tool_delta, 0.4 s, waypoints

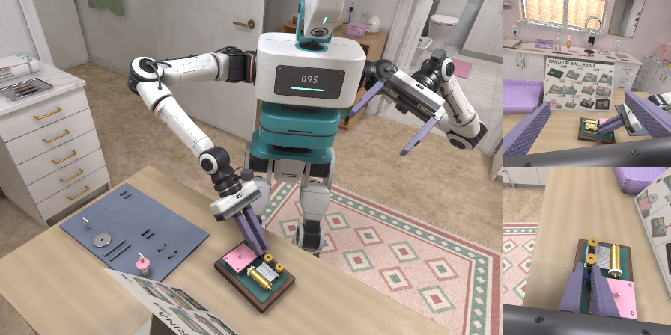R 63 691 530, 50 72 -48, -70 0 -72, 14. L 307 370 616, -68 30 -67, -73 -29 61, 128. Base. Camera 1562, 3 62 78, 100 -6 0

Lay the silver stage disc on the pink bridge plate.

R505501494500500500508 B500500500
